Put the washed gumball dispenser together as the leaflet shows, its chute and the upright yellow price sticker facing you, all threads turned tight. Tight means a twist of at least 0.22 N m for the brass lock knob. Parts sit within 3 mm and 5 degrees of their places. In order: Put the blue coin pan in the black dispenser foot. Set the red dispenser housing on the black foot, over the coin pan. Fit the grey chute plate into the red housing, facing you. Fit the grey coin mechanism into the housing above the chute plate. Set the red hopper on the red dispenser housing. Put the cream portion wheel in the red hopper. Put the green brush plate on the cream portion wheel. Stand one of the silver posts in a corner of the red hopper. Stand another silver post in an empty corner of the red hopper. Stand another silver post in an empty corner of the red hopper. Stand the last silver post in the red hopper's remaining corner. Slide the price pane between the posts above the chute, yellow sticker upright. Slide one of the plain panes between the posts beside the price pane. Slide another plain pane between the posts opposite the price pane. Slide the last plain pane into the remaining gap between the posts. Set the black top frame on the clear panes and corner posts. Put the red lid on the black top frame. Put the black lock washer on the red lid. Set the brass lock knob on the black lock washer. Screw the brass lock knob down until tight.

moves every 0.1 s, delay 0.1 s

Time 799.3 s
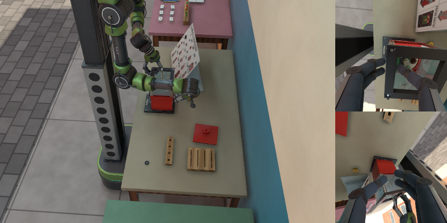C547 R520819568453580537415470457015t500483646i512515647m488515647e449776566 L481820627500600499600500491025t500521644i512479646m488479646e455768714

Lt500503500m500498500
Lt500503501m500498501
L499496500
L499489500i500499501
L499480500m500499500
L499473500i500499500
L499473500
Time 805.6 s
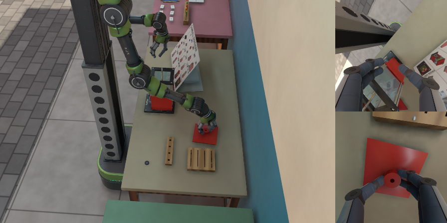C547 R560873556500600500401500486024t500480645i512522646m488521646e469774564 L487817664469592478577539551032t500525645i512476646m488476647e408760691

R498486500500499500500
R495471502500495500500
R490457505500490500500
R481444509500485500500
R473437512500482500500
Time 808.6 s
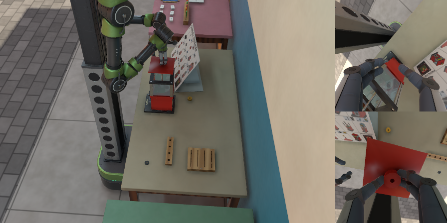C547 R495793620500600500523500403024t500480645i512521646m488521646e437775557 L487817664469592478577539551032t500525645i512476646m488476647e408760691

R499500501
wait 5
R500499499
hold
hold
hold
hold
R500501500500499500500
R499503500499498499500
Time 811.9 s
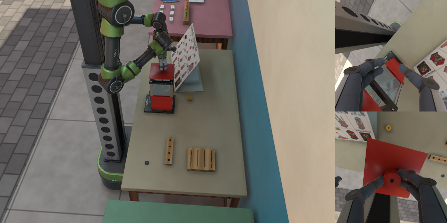C547 R495805620501600499525499403024t500480645i512521646m488521646e433774554 L487817664469592478577539551032t500525645i512476646m488476647e408760691

R500507500
R499507500
R499506500t500529487i500473487m500473488
R499506500
R500506500
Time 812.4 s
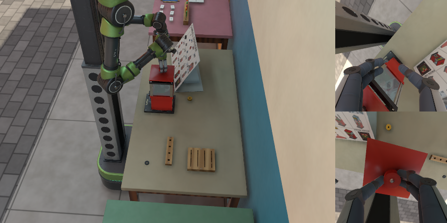C547 R495808620501600499525499403024t500480645i512521646m488521646e432773554 L487817664469592478577539551032t500525645i512476646m488476647e408760691

R500507500
R500507500
R500506499
R500504499
hold
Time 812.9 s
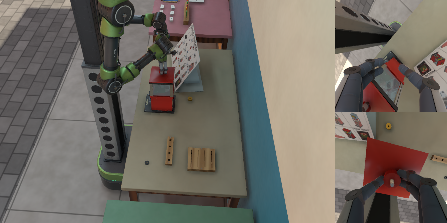C547 R495811620501600499525499403024t500479645i512521646m488520646e432773553 L487817664469592478577539551032t500525645i512476646m488476647e408760691

hold
R499500500
R500499500
hold
hold
R499499500
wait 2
R500500500t500526489i500477490m500477490
Rt500511497i500490497m500490497
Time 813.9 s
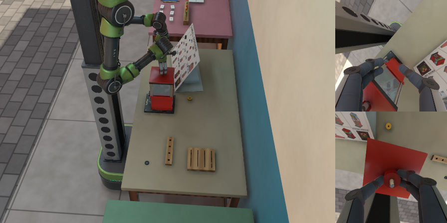C547 R495812620501600499525499403024t500479645i512521646m488520646e431773553 L487817664469592478577539551032t500525645i512476646m488476647e408760691

Rt500499500i500501500m500501500
R499500500t500498500i500502500m500502500
Rt500497500i500502500m500503500
Rt500497500i500503500m500503500
Rt500489500i500510500m500510500
Ri500513500m500511500
Rt500492500i500508500m500508500
Ri500503500m500503500
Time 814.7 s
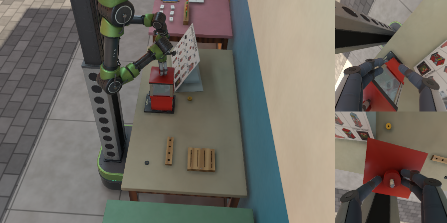C547 R495812620501600499525499403046t500468646i512532647m488531647e431773553 L487817664469592478577539551032t500525645i512476646m488476647e408760691

R500499499
R500494499i500499500
R500487500
R500478500
R500471500
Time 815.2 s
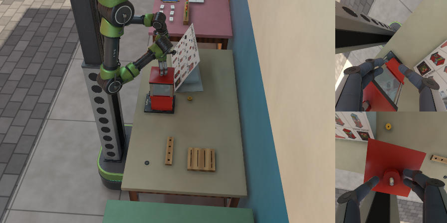C547 R495810620501600499525499403052t500465645i512534646m488534647e432773553 L487817664469592478577539551032t500525645i512476646m488476647e408760691

R500474500
R500482500
hold
hold
hold
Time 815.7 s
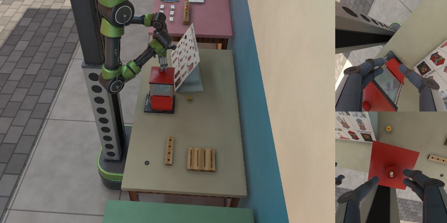C547 R495802620501600499525499403052t500465645i512534646m488534647e434774555 L487817664469592478577539551032t500525645i512476646m488476647e408760691

hold
Rt500499500i500501500m500501500
Rt500490502i500509502m500509502
Rt500477503i500523503m500523503
Rt500468501i500529501m500529501
Rt500471499i500527499m500527499
Rt500481497i500520497m500520497
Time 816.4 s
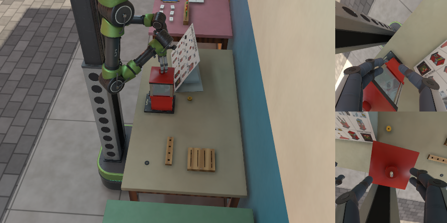C547 R495802620501600499525499403093t500444649i512554650m488554650e434774555 L487817664469592478577539551032t500525645i512476646m488476647e408760691

hold
hold
hold
R502496493499501500500t500506500i500494500m500494500
R506493484499503500500t500512500i500488500m500489500
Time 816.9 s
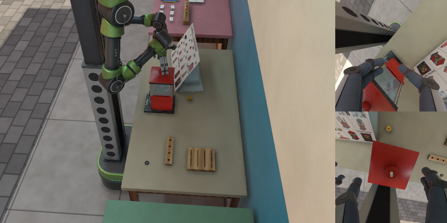C547 R495802620501600499525499403126t500425646i512573647m488573647e434774555 L487817664469592478577539551032t500525645i512476646m488476647e408760691

R513493471499506500500i500489500m500489500
R519498459498509499500t500510499i500490499m500490499
R524507449498513499500t500510499i500490499m500490499
R527517443497517499500t500511500i500489500m500489500
R527527441497519500500t500512500i500488500m500488500
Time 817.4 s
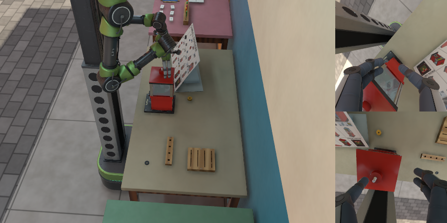C547 R502801607501600497514497401095t500443645i512555646m488555646e430773557 L487817664469592477577539551032t500525645i512476646m488476647e408760690

R526534441496519500500t500512497i500488496m500488496
R524538441496519500500t500512493i500488492m500488492
R522540441497518500500t500513486i500487485m500487485
R518540439497517500500t500512487i500488488m500488488
R515540438498517500500t500511491i500490492m500490492
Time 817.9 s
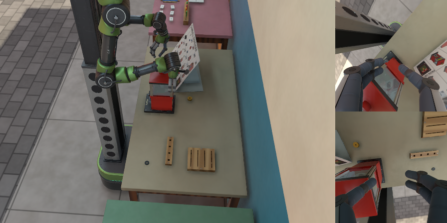C547 R512815584499600494489494401054t500463636i512534635m488534635e425773564 L487817664469592478577539551032t500525645i512476646m488476647e408760690

R512540437498516500500t500502499i500499499m500499499
R509540437499516500500t500510495i500493497m500493497
R504540436499516500500t500505498i500497499m500497499
R499539436499516500500t500511495i500492497m500492497
R491539437499516500500t500498502i500501501m500501501
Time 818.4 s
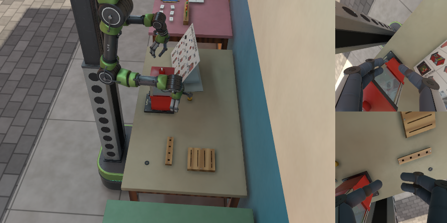C547 R516830560497600494468493406034t500475628i512526630m488526630e429773572 L487817664469592478577539551032t500525645i512476646m488476647e408760691

R484539439499516500500t500496502
R475538442500517500500t500495502
R468538445500518500500
R459537450501518500500
R453536455501517499500
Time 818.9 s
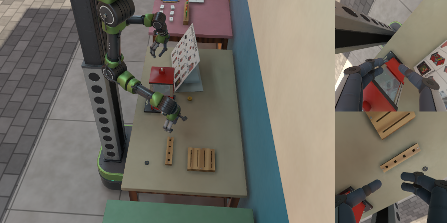C547 R508845536496600496447495415037t500473629i512527631m488527631e435774577 L487817664469592478577539551032t500525645i512476646m488476647e408760690

R448536460500517499500
R446536462500516499500
R446537463500515499500
R448537462501514499500
R455537464501513499500
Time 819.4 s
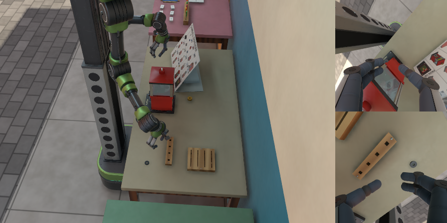C547 R488859520498600499430498429037t500473629i512527631m488527631e441774582 L487817664469592477577539551032t500525645i512476646m488476647e408760690

R463534466500511499500
R473530471500509499500
R481525476500507500500
R488519483500505500500
R492514490
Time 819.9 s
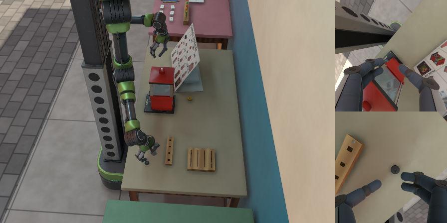C547 R476872508500600501421500439037t500473629i512527631m488527631e448776573 L487817664469592478577539551032t500525645i512476646m488476647e408760690

R496508495499502500500
R498504498
R499502499
hold
hold
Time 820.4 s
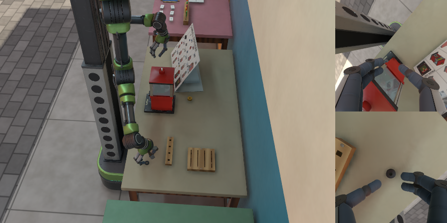C547 R475875507500600500419500441037t500473629i512527631m488527631e448776570 L487817664469592478577539551032t500525645i512476646m488476647e408760691

hold
R500505501
R500511501500501500500
R500519501
R500524501
R500522501
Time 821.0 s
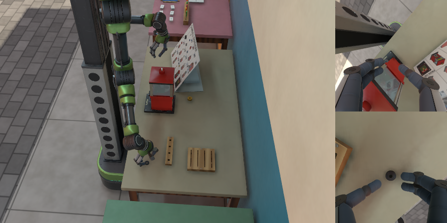C547 R475879507500600500419500442037t500473629i512527631m488527631e449776568 L487817664469592478577539551032t500525645i512476646m488476647e408760691

R500516500
hold
hold
hold
hold
